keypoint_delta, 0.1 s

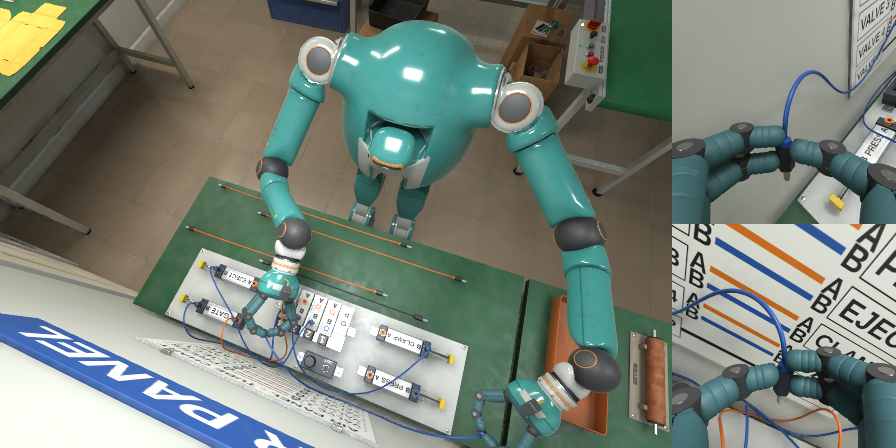R -193 718 44, -30 31 -90, -86 -50 11, 5, tips 0 -12 129, 12 9 130, -12 11 131. L 240 717 -136, -75 43 -51, -39 33 86, 5, tips 0 13 130, 12 -8 130, -12 -10 131. Base. Camera 955, -5 92 39, 100 5 0

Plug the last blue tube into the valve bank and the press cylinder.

R553534509479474498488482503t500508495i500496497m500492496 L484534516489476496486480504t500494496i500503498m500507497 B500500500
